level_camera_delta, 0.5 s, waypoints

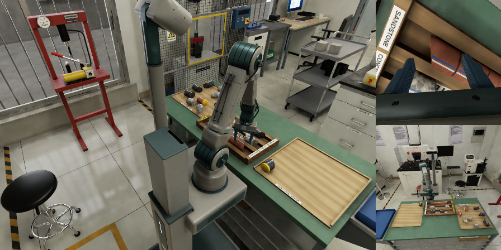R 289 794 905, 0 100 0, -96 0 29, 68. Base. Camera 886, -1 60 80, 100 1 0

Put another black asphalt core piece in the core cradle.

R588505374500570499500
